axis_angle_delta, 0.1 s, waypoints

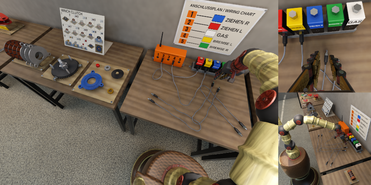R 722 -97 105, 37 1 -93, 0 -100 -1, 25. Base. Camera 41 216 740, 48 20 -85, 38 -93 0

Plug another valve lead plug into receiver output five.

position: 0.1 -0.4 -0.9; rotation: -0.73 0.56 -0.39 0.3
base: 0.0 0.1 0.0
